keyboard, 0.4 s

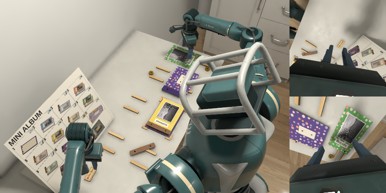R 214 1053 1172, 1 100 0, -18 1 98, 91. L -199 966 480, 1 100 -1, -100 1 5, 30. Base. Camera 1149, 0 77 63, 100 0 0

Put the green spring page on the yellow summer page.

R> a8 f28 w35 e30 L> s1
